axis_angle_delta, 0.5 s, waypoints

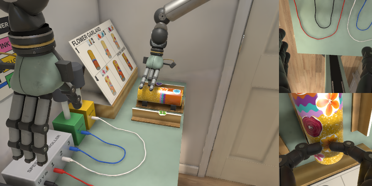R 461 -409 93, 6 31 -95, 7 95 31, 11, tips 0 -15 129, 23 102 129, 0 13 130, -23 100 131. L 537 159 307, 0 0 -100, 0 -100 0, 126, tips 0 76 145, 23 -74 147, 0 -74 147, -23 -74 147. Base. Camera 310 404 556, 21 -83 -52, -97 -25 0

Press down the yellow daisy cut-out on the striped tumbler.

right position: -0.1 -0.6 -0.3; gripper: 2.2; thumb: 0.0 -0.6 0.0; index: 0.0 0.1 0.0; middle: 0.0 0.8 0.1; ring: 0.0 0.2 -0.2
left position: 0.0 0.0 0.0; rotation: -0.91 0.40 0.14 0.1
base: 0.0 0.0 0.0
